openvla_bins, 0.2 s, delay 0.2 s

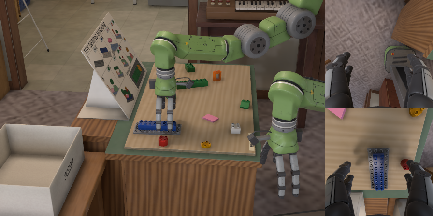R 13 27 1679, 2 88 48, -10 47 -87, 126, tips 18 -73 147, 18 73 147, -18 73 147, -18 -74 147. L 306 178 1320, 2 88 48, -14 -47 87, 126, tips 18 74 147, 18 -74 147, -18 -74 147, -18 74 147. Base. Camera 891, -2 -88 -48

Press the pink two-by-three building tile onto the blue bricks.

135 127 131 128 130 129 222 128 138 128 128 120 128 128 120 128 128 135 128 128 128 128 128 128 128 255 128 128 128 128 128 128 128 128 128 128 128 128 128 128 128
